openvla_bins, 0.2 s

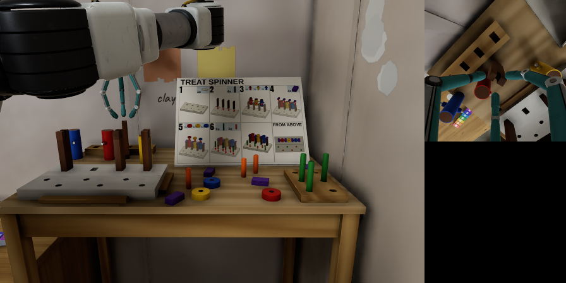R -294 -90 934, 1 97 24, 29 23 -93, 39, tips 0 -26 200, 23 13 199, -22 13 199. Camera 287, -1 -97 -24

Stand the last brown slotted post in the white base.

128 146 132 128 128 128 57 128 128 128 128 128 128 128 128 128
